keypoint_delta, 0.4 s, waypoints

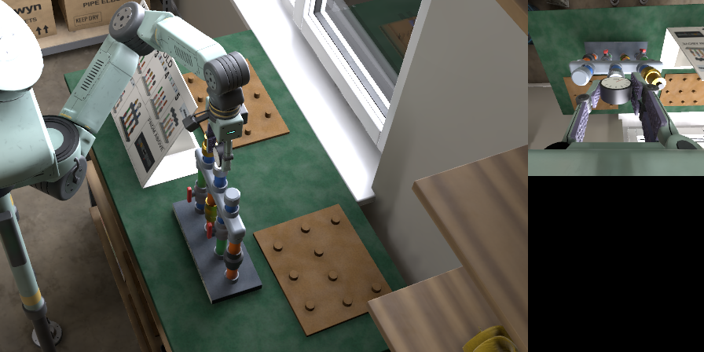R 18 1318 1063, 0 100 0, -37 0 93, 46. Base. Camera 2431, 7 79 61, 100 -8 0

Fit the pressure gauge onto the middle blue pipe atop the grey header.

R500518500497500509504500492 B500500500
